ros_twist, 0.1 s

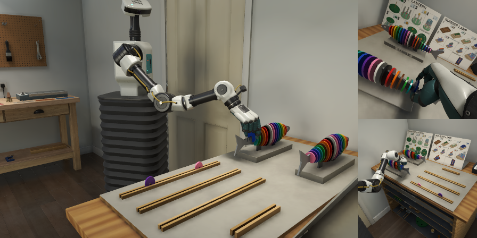R 658 -360 118, 16 18 -97, 80 -60 2, 21, tips 14 22 124, 15 72 125, 7 45 63, -10 43 56, -22 42 51. Base. Camera 653 -1526 439, -25 94 -22, 97 26 -1

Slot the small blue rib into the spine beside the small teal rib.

twist: {linear: {x: -0.001, y: 0.000, z: -0.025}, angular: {x: 0.00, y: 0.00, z: 0.00}}
gripper: {position: 0.006}
thumb: {thumb_x: 0.000, thumb_y: 0.000, thumb_z: 0.000}
index: {index_x: 0.000, index_y: 0.000, index_z: 0.000}
middle: {middle_x: 0.000, middle_y: 0.000, middle_z: 0.000}
ring: {ring_x: 0.000, ring_y: 0.000, ring_z: 0.000}
little: {little_x: 0.000, little_y: 0.000, little_z: 0.000}
cmd_vel: {linear: {x: 0.000, y: 0.000}, angular: {z: 0.00}}
